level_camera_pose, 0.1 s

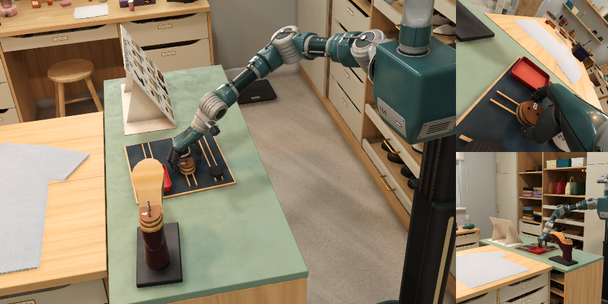R -199 1099 1567, 0 100 -1, -97 -1 -23, 46, tips 15 16 124, 23 77 125, 7 77 125, -10 40 58, -21 39 53. Base. Camera 1129, -3 56 83, 100 6 0
R450775642500600499403499477046t500500500i500500500m500500500r500500500l500500500 B500500500

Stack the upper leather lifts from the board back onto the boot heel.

R450768641499600499403499477031t501515498i499493499m500493498r500501499l500500499
